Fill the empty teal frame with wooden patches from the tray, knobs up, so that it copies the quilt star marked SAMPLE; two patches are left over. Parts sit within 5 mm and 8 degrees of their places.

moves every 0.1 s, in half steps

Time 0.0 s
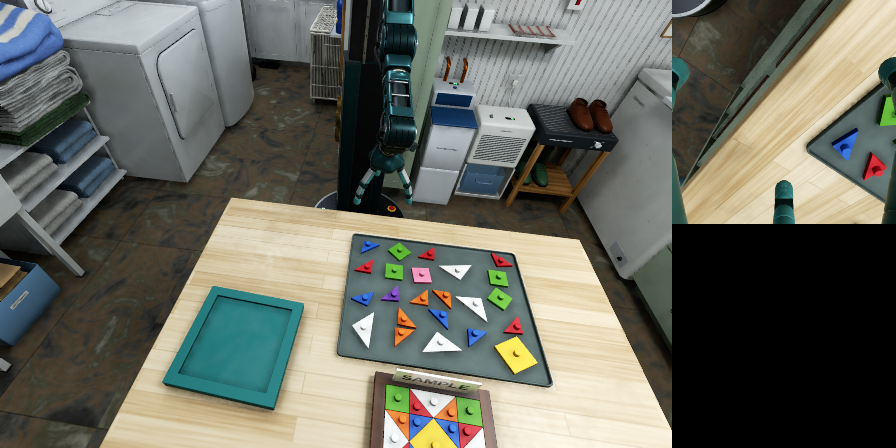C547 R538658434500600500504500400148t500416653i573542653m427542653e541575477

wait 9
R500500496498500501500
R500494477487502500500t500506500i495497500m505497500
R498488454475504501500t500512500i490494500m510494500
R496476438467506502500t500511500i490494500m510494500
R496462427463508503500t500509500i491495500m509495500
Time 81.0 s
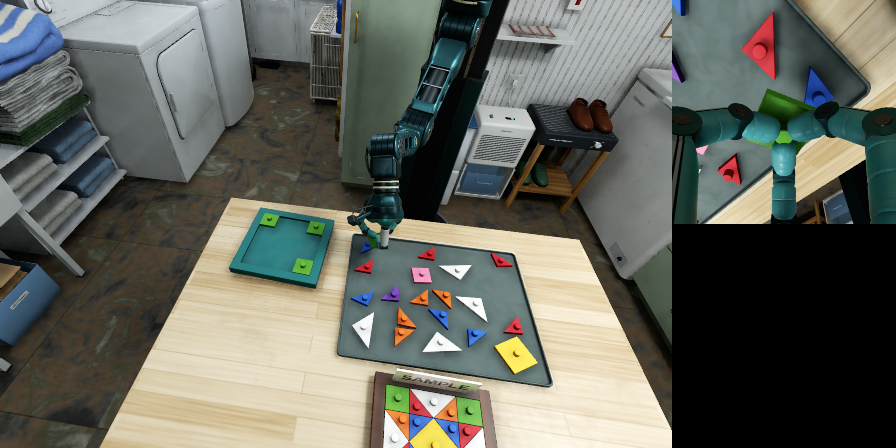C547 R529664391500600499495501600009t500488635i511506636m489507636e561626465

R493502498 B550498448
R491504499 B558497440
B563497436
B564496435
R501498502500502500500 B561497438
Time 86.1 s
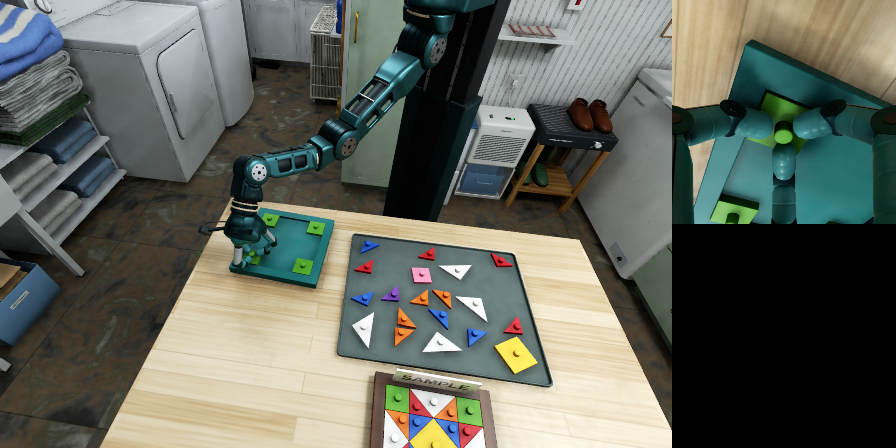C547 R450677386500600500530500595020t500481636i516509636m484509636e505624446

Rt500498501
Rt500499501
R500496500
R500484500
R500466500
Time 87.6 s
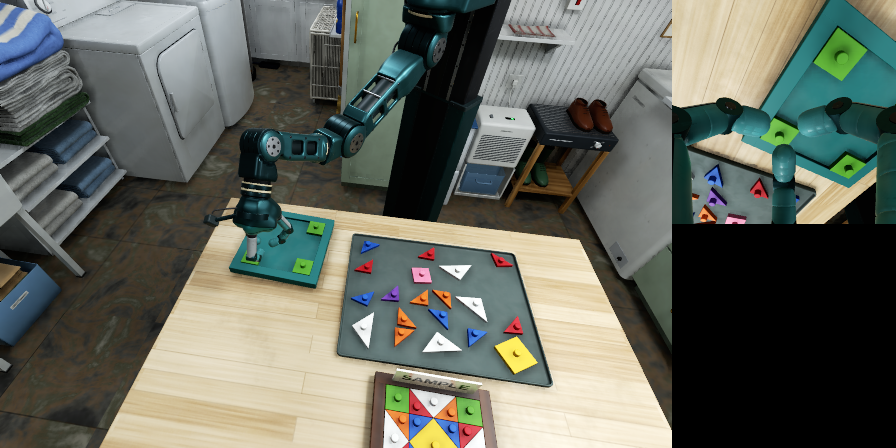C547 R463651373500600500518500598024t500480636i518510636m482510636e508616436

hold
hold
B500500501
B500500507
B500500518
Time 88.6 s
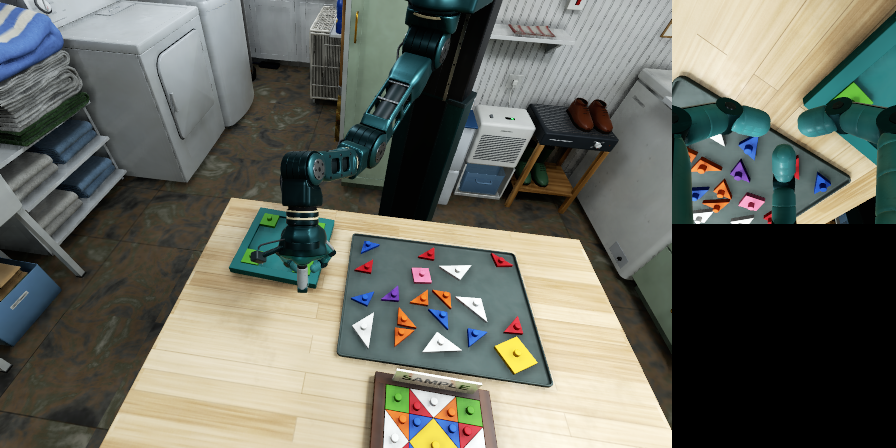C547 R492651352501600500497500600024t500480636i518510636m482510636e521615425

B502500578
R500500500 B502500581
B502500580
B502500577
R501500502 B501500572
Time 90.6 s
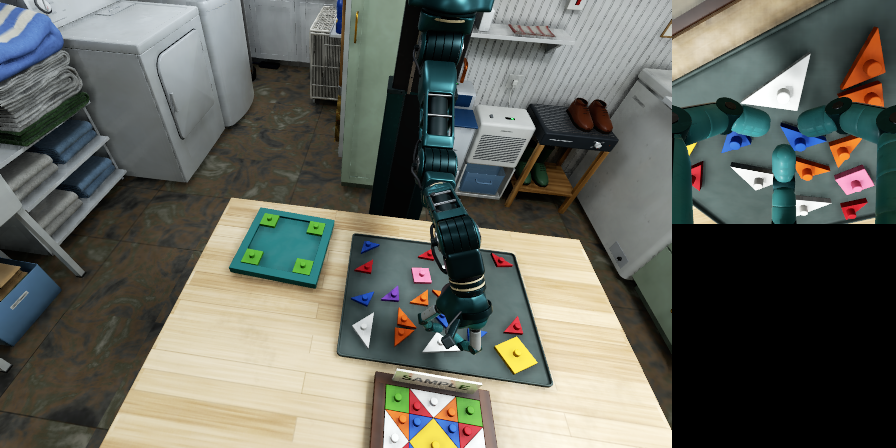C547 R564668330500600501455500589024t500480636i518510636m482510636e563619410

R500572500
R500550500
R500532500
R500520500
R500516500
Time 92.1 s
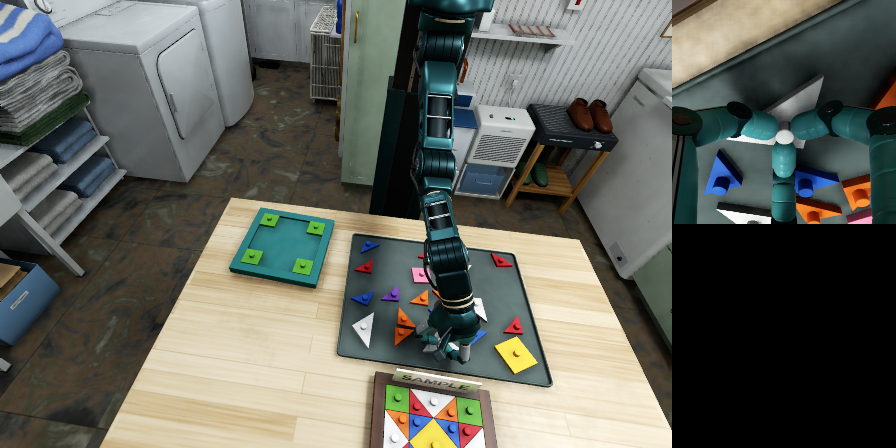C547 R564680330500600500455500589012t500487637i513507636m487507636e563622412

Rt500504500i496498500m504498500
Rt500502498i497498497m503498497
Rt500507493i490494491m510494491
Rt500512490i484491485m517490485
Rt500513490i483490485m517490485
Rt500512491
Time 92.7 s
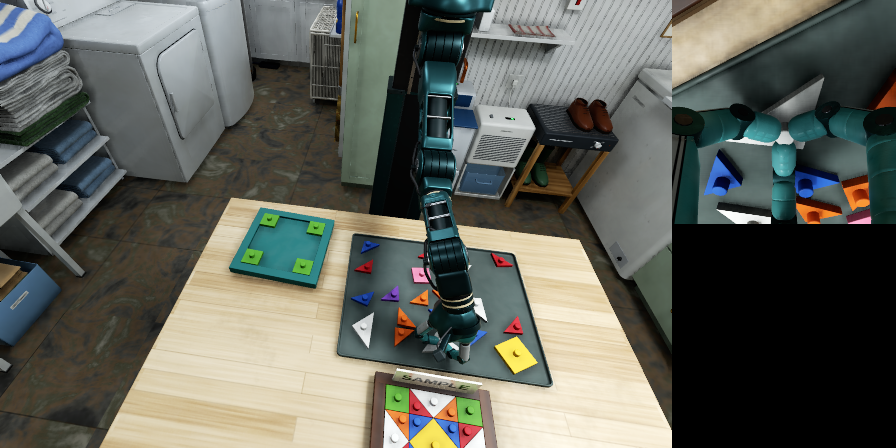C547 R564680330500600500455500589009t500488635i511507635m489507636e563622412

hold
hold
R500484500
R496464501
R480440510
R458428524500498500500
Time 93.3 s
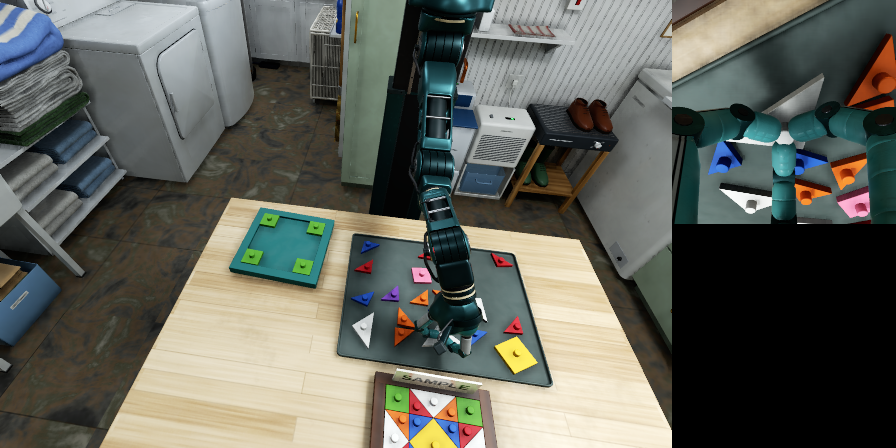C547 R562672331500600500455500589009t500488635i511507635m489507635e562622412

R434440540500496500500
R417462553500494500500
R412484561502494499500
R411492565503492501500
R417498568503492501500
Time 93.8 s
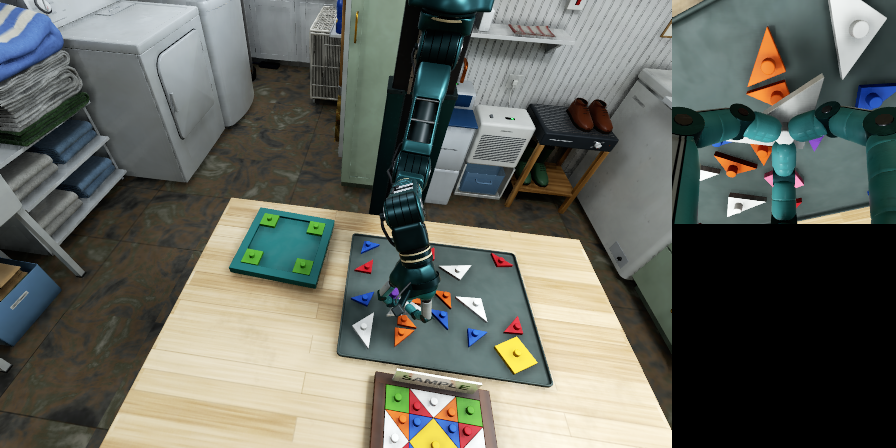C547 R541664346500600500450500586009t500488635i511506635m489507635e552630419

R427500566502494499500
R444502555502496499500
R463500538500496500500
R481500518
hold
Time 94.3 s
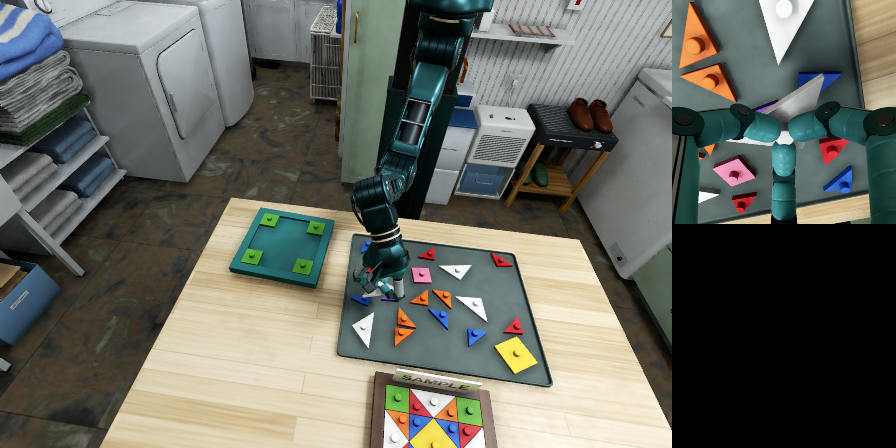C547 R530664356500600499447501585009t500488635i511506635m489507635e545635426

hold
hold
R501500502502500499500 B499500500
B492500493
B480500480
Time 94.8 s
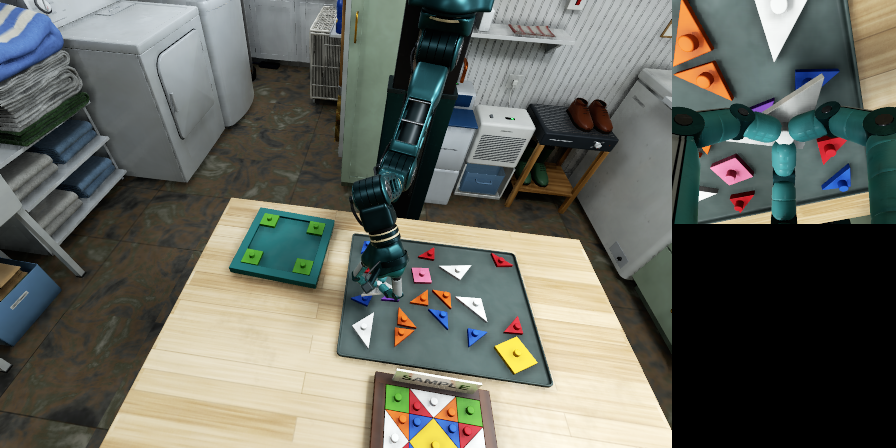C547 R530665357501600500447500585009t500488635i511506635m489507635e544635427

R499496503 B465501464
B452502451
R497494510 B442503442
B437503438
B437504438
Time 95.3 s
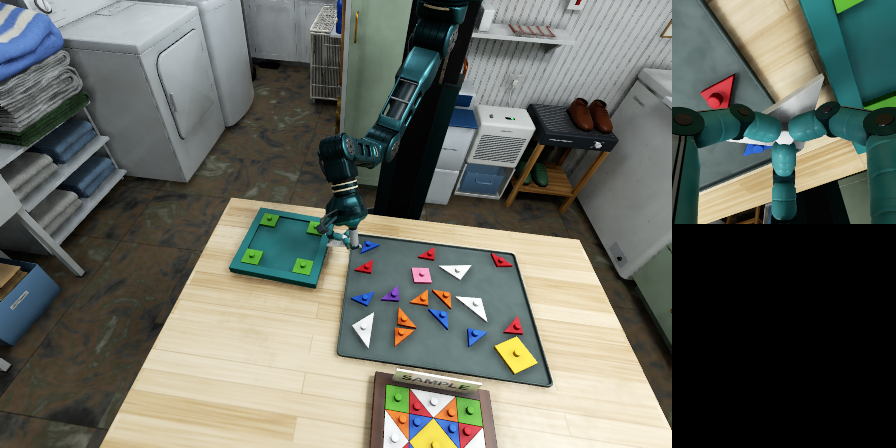C547 R509664396501600500465500594009t500488635i511506635m489507635e537635457

B440503441
B448503448
R501500497 B459502460
B473501473
R500504494 B489500489
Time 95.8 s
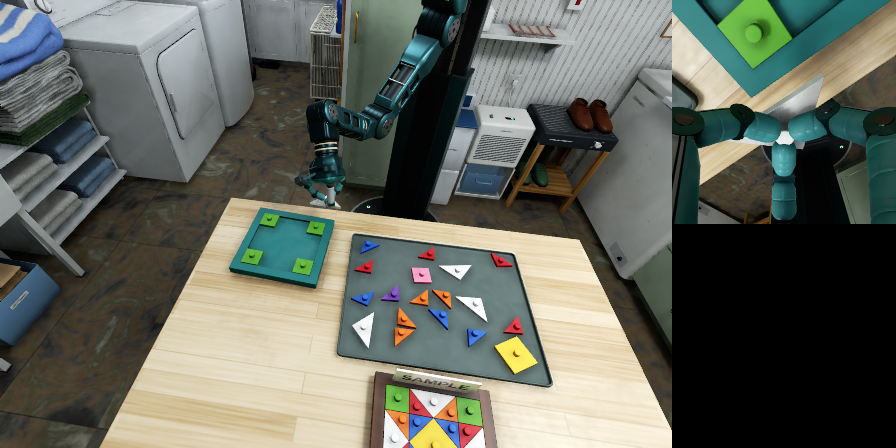C547 R498664428501600499479501598009t500488635i511506635m489507635e536635487

R501504491 B508500490
B526500477
B541499459
R492506497 B550498447
B552498446
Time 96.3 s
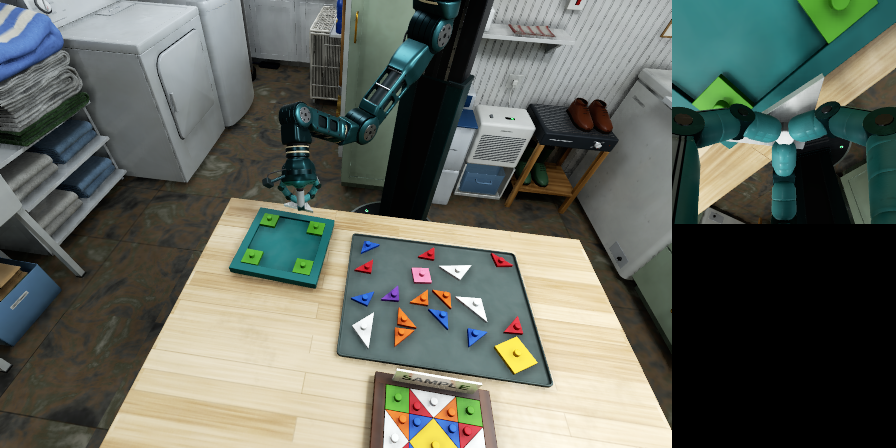C547 R476665424500600500490500600009t500488635i511506635m489507635e523635481

B545498454
B531499468
B515500488
R508492505 B513500509
R508494503 B525501529
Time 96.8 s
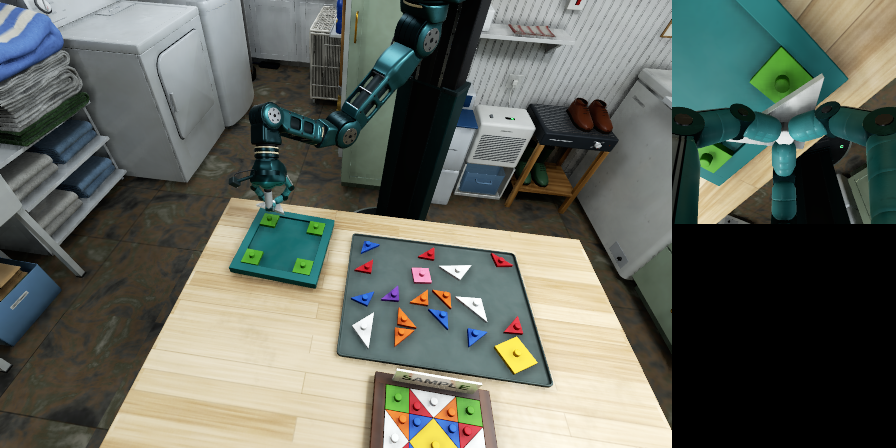C547 R461664423501600500497500600009t500488635i511506635m489507635e508635475

R502500495501500502500 B541502544
R494512485 B551502552
B552502551
B545502545
B531501532
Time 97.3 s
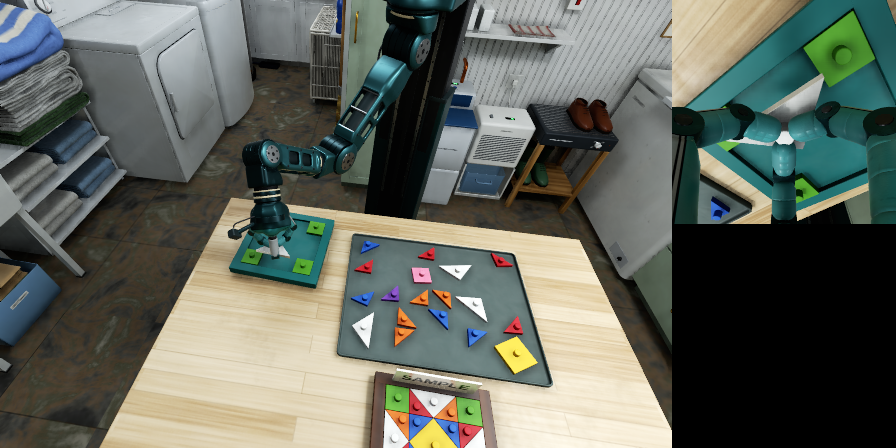C547 R468665382500600501479499598009t500488635i511506635m489507635e505635446

hold
R501494508
hold
hold
R499500498
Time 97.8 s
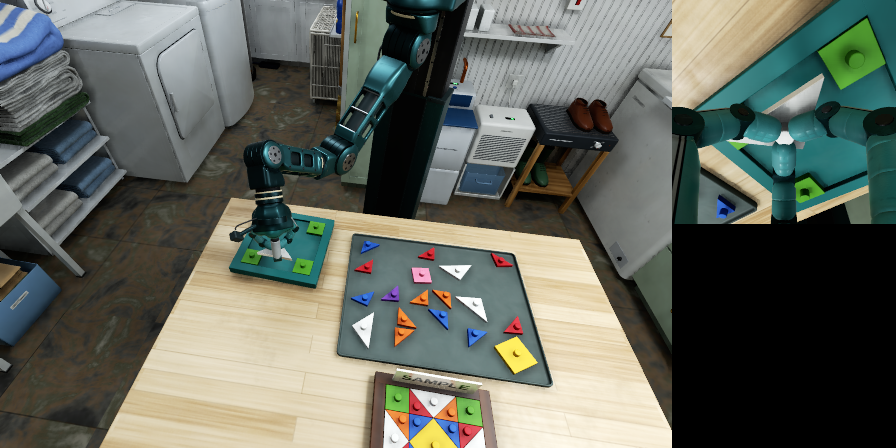C547 R468664381500600500479500598009t500488635i511506635m489507635e505635442

hold
hold
hold
Rt500511492i482491485m518490485
hold
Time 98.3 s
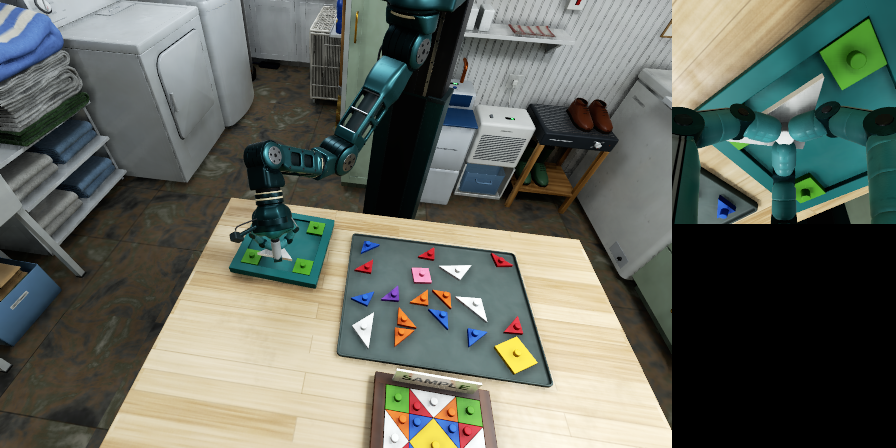C547 R468664381500600500478500598009t500488635i511506636m489507636e505635442

hold
R498510501
R494524502
R493534505
R494534502
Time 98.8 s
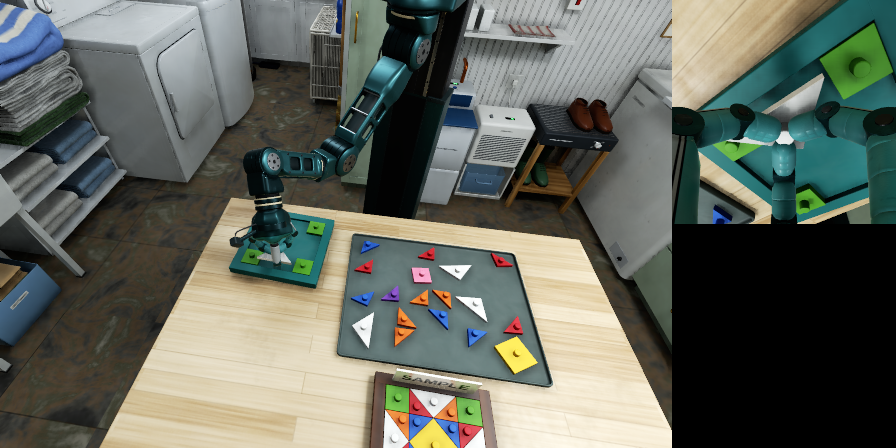C547 R467668381500600500478500598009t500488636i511506636m489507636e505636443

R498524501
R500510500498500501500
R502502499
hold
hold
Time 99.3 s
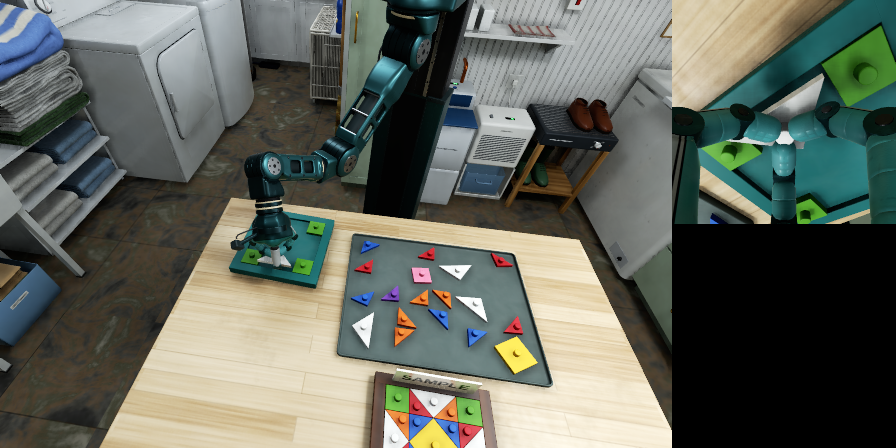C547 R467672381500600499478501598009t500488636i511506636m489507636e506637444

R500504500i482491484m518490484
R500512500
R500516500
R500516500
R500512500
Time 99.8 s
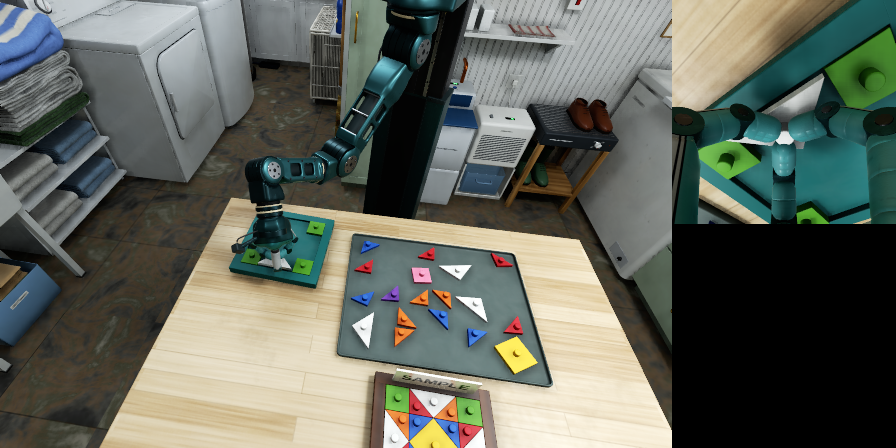C547 R467675381500600500479500598009t500488636i511506636m489507636e506638444

R500512500
R500510500
R499510498
R499508498
hold
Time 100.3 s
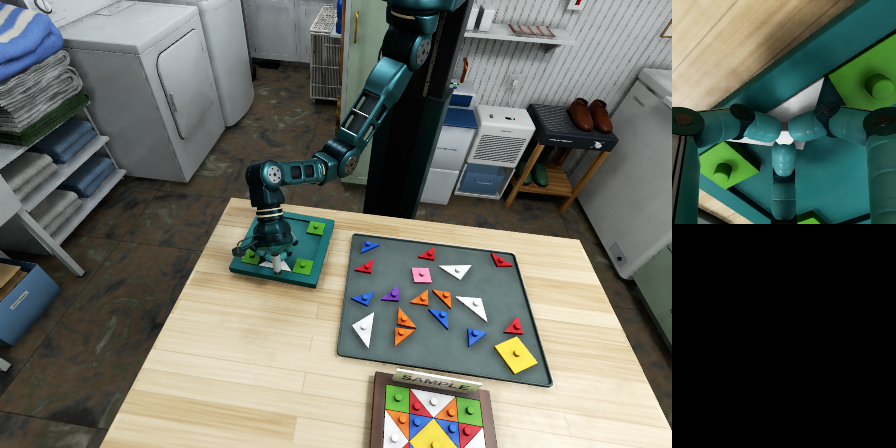C547 R467677381500600499478501598009t500488636i511506635m489507635e507638444

R499504498
hold
hold
R500502500t500508495i487493490m513493490
R500500500t500502498i496498497m504498497
Rt500499500i501500500m499500500
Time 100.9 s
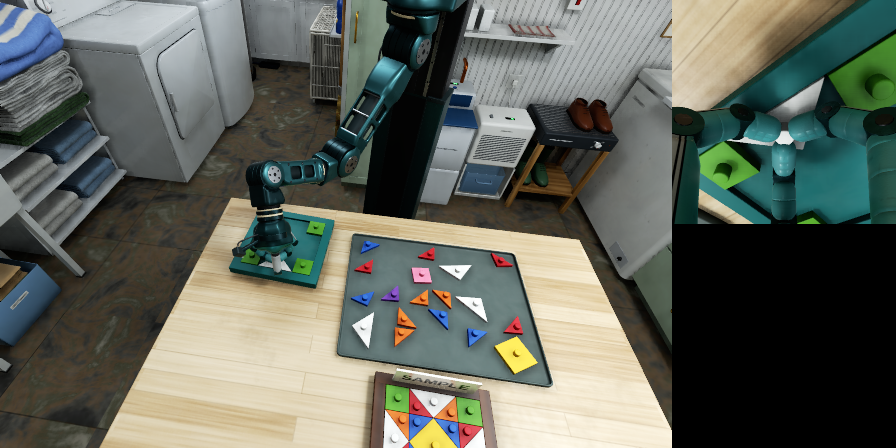C547 R467677381500600500478500598009t500488636i511506636m488507636e507638444

Rt500498500
R500498500t500498500i502501500m498501500
Rt500498500i502501500m498501500
Rt500494500i505503500m495503500
hold
Ri503502501m497502501
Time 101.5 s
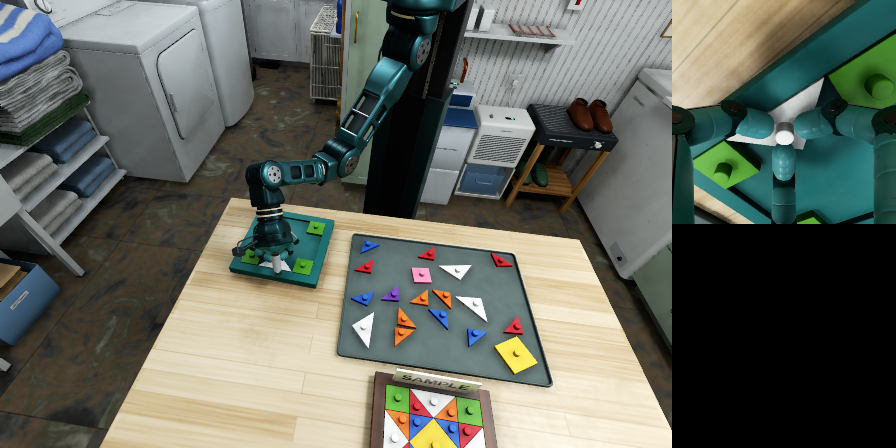C547 R467677381500600499479501598021t500482636i516509636m484509636e507638444

hold
R500496500
R501478497t500499501
R505458492500498500500
R527446469500492500500
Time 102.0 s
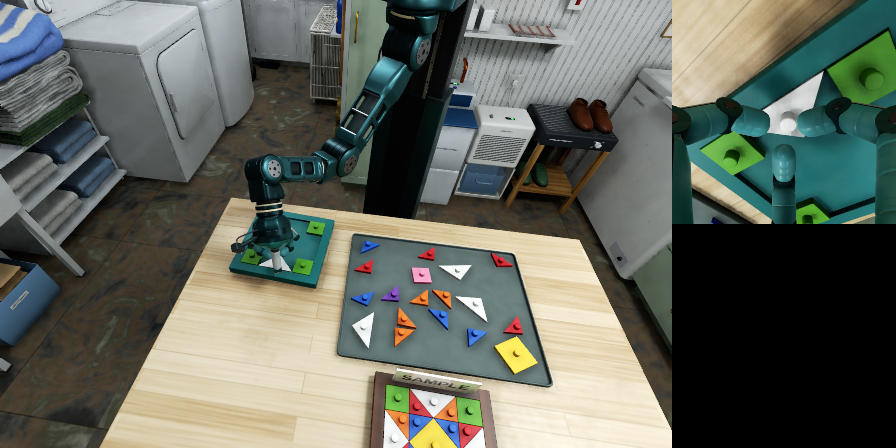C547 R468671380500600499478501597024t500479637i517510637m482510637e506637443

R549448443502486499500
R567462423502482499500
R579480419500480500500
R584492421500480500500
R585498425500480500500
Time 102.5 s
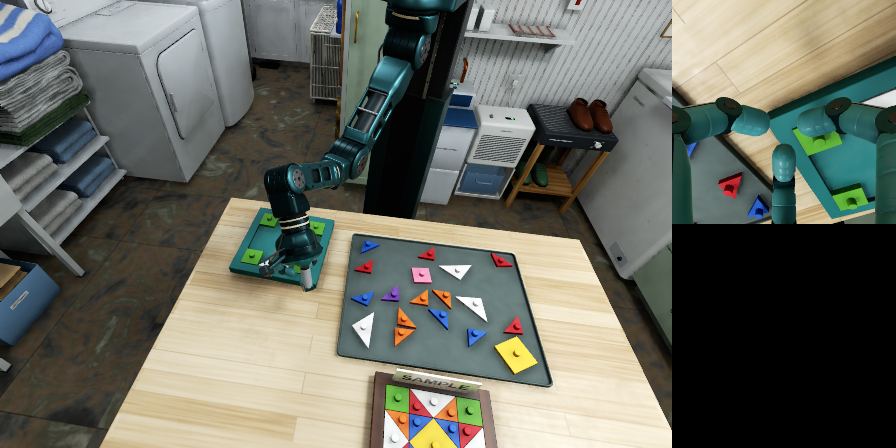C547 R486664361500600500462500592024t500479637i517510637m482510637e512629431

R588498428500480500500
R592500433498480501500
R596502436497480499500
R595508441497480499500
R593518446500480500500
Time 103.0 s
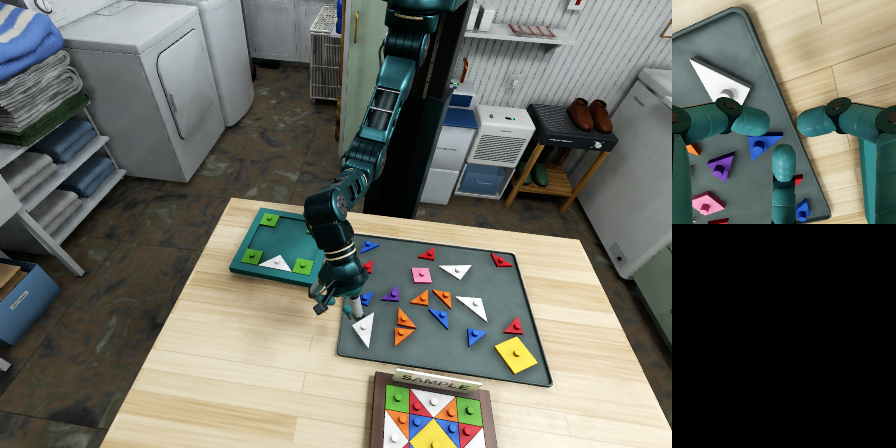C547 R510665344500600500446500584024t500479637i517510637m482510637e522622420

R587528454500484500500
R562534470498488501500
R533534485497494499500
R511524496
hold
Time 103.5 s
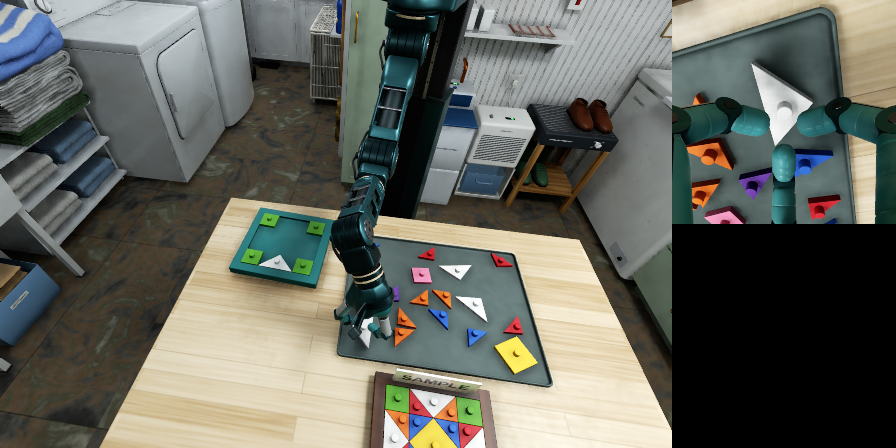C547 R521673339500600500440500580024t500479637i517510637m482510637e529618416

hold
hold
R499512498
R497526499
R497530499500502500500
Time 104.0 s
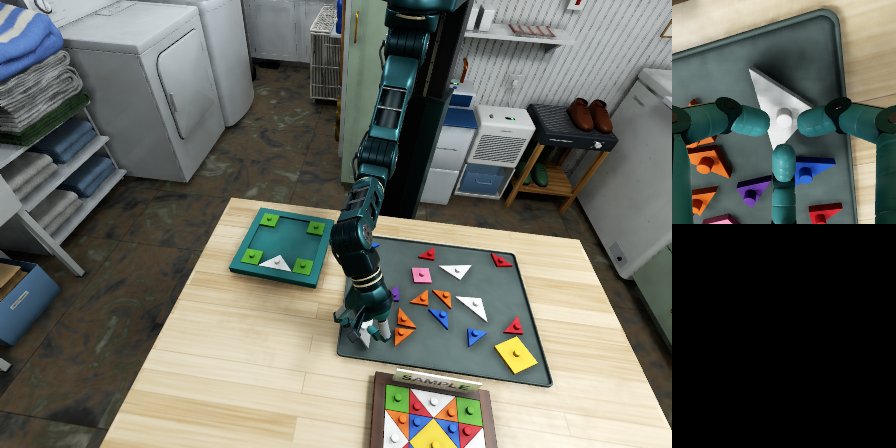C547 R521676338500600500440500580024t500479637i517510637m482510637e529618416

R500528500
R500520500
R500514500
R500506500
hold
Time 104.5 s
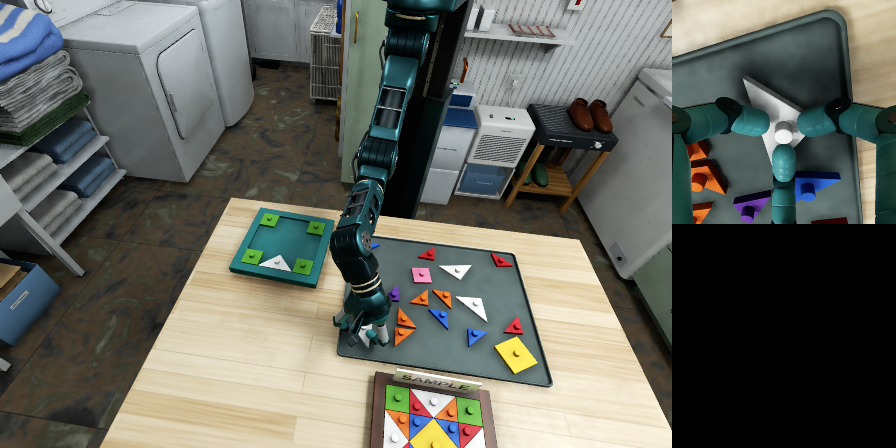C547 R521680338500600500441500581024t500479637i517510637m482510637e529618416

hold
Rt500503500i497499500m503499500
Rt500506500i496497500m504497500
hold
Rt500505500i495497500m505497500
Rt500504500i495497500m505497500
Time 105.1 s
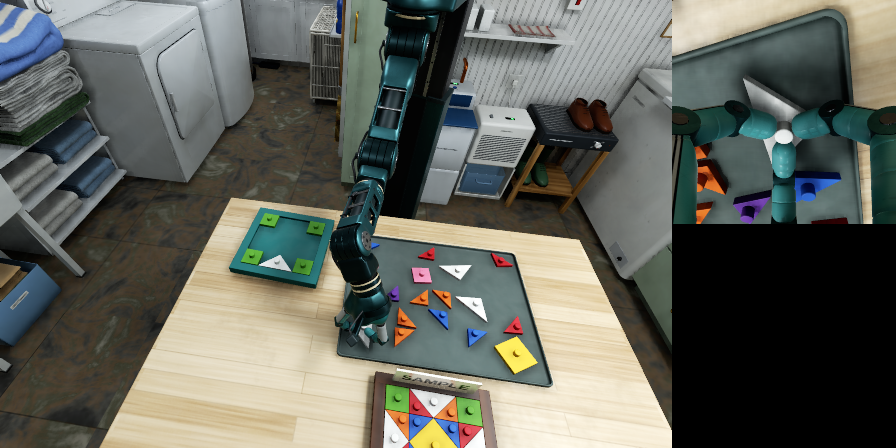C547 R521680338500600500441500581014t500485637i513508637m487508637e529619416

Rt500504500
Rt500502498i497498497m503498497
Rt500507494i490494491m510494491
Rt500512489i483490484m517490484
Rt500513490i482490484m518490484
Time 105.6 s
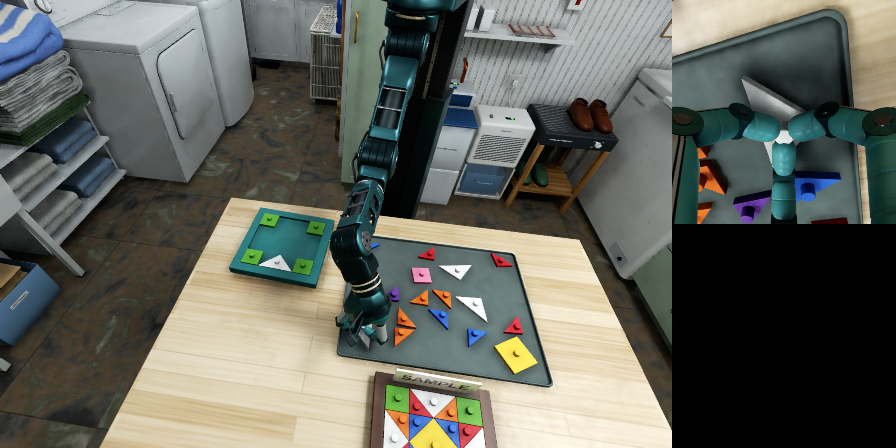C547 R521680338500600500441500581009t500488636i511506636m489507636e529619416

R500500500
hold
hold
R500484500
R499466503500498500500
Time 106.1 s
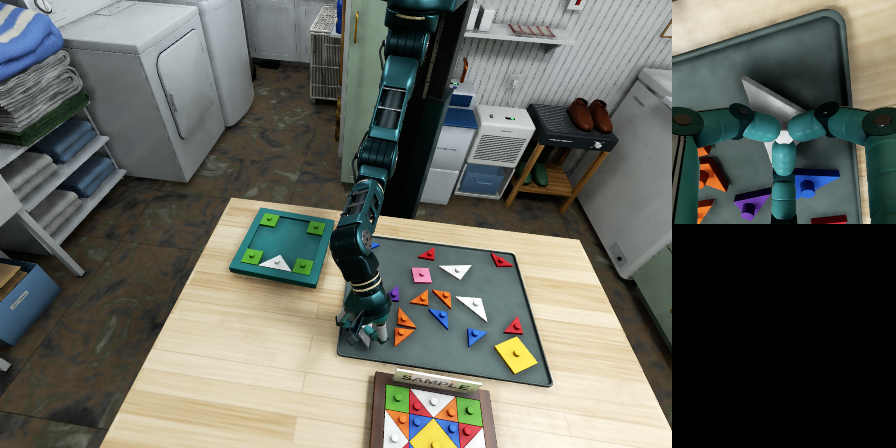C547 R521678338500600499441501581009t500488636i511506636m489507636e529619416

R501444519500494500500
R503434542500490500500
R505442571502486499500
R507462592502480499500
R508480602502476499500
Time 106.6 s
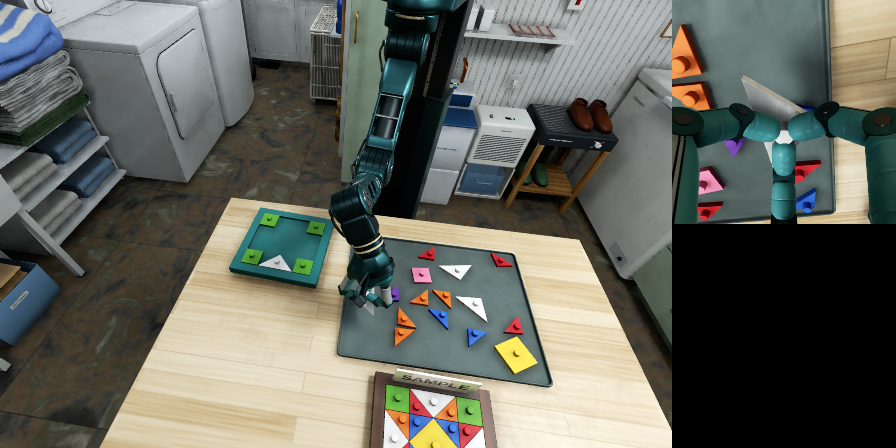C547 R522666351500600499433501574009t500488636i511506636m489507636e529630424

R509490603503476501500
R510496601503478501500
R511500592504478499500
R510502571504484499500
R508502548502488499500
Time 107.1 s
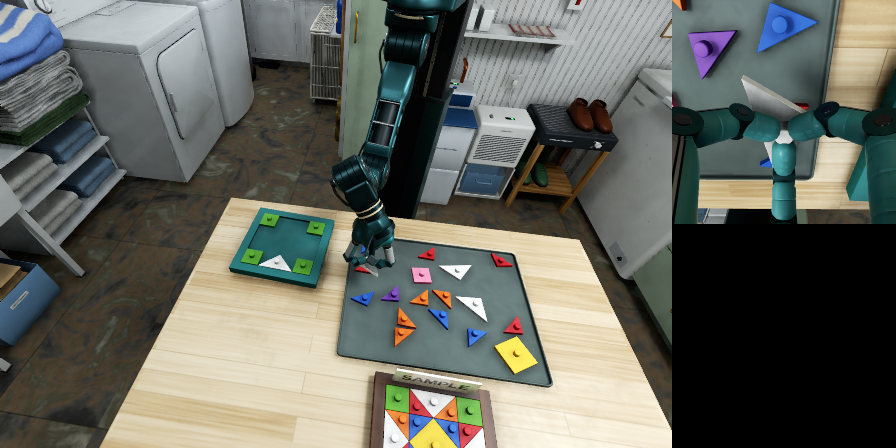C547 R525664375500600499420500560009t500488636i511506636m489507636e530644437

R505502524
R501500508
hold
hold
B499500499
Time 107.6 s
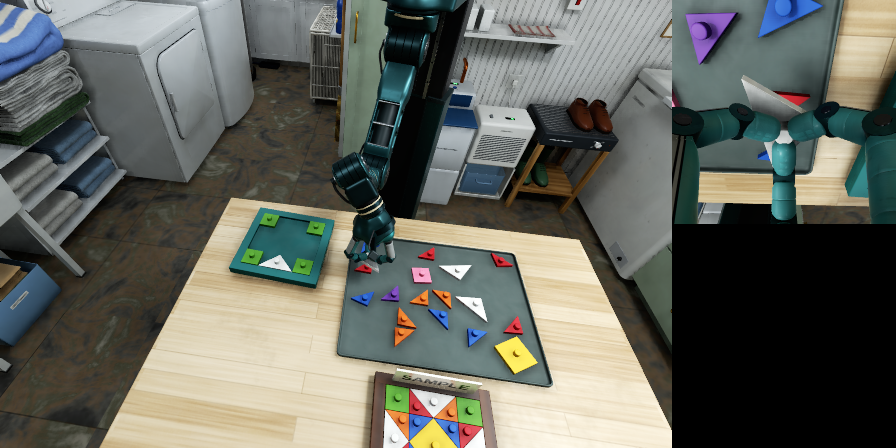C547 R525664377500600499419500558009t500488636i511506636m489507636e530645438

B492500492
B483500482
B478500479
B484500486
B495500489
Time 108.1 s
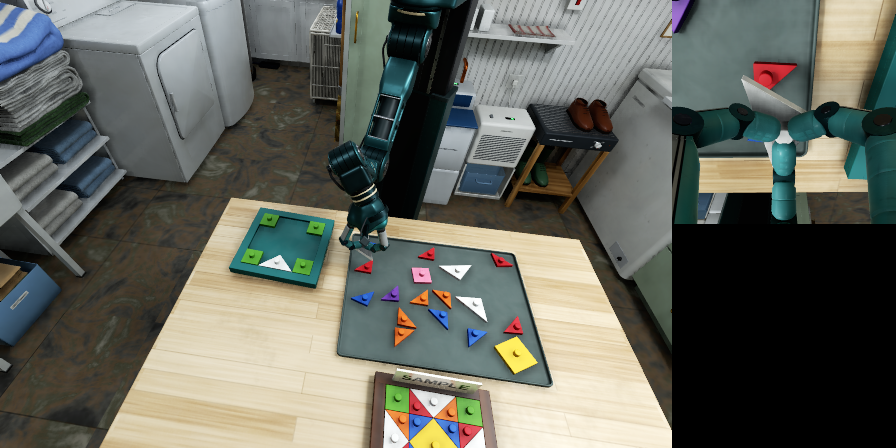C547 R522663387500600499422501562009t500488636i511506636m489507636e530645446

B503500479
B507500459
R495504498 B509500443
B510499435
R498496505 B509499436
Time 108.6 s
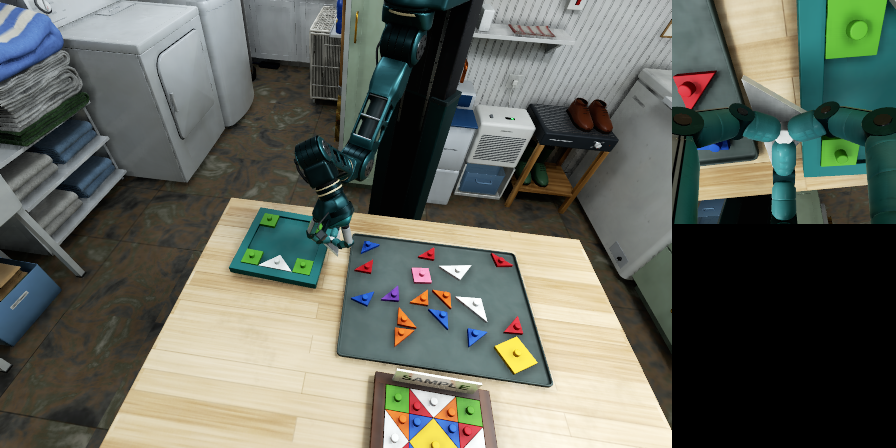C547 R499664391500600499433500574009t500488636i511506636m489507636e519645449

B508500446
B506500464
R504502499 B503500484
R504500500
R504498500
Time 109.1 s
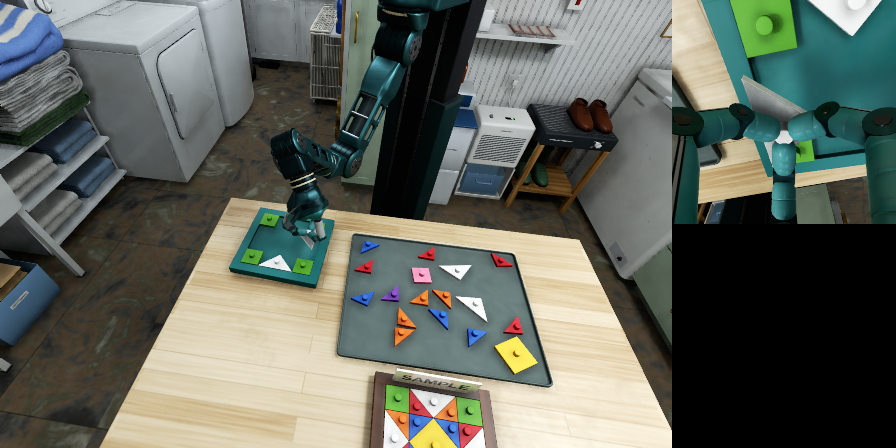C547 R487665396500600499440500580009t500488636i511506636m489507636e511645452

hold
hold
hold
R500500500
hold
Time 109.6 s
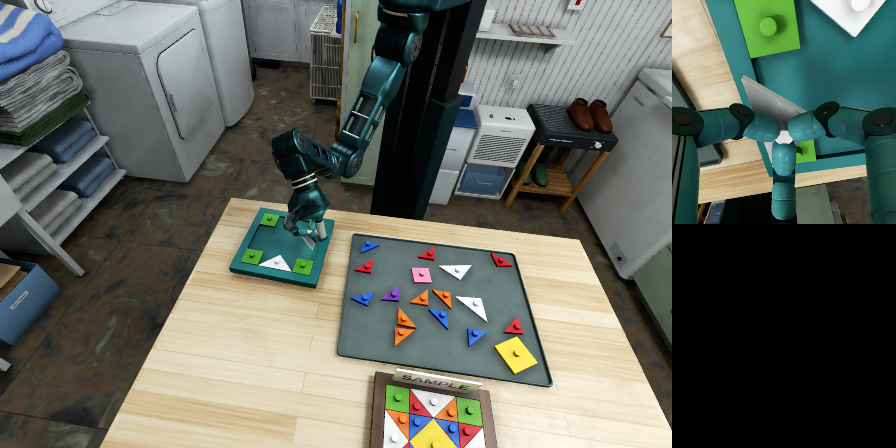C547 R488664395500600499440500580009t500488636i511506636m489507636e511645452

hold
hold
hold
R500516500
R501530502
R501534504
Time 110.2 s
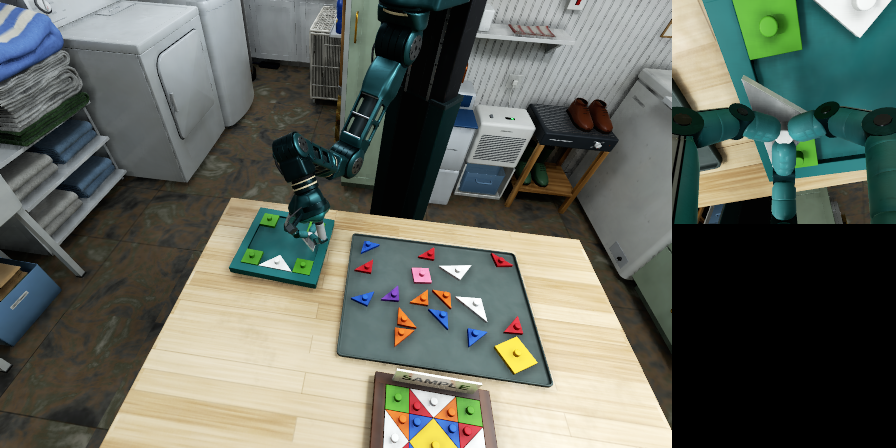C547 R488667395500600500440500580009t500488636i511506636m489507636e512646453

R499528503500502500500
R498518501
Rt500511492i482490484m518490484
hold
hold
R502506499
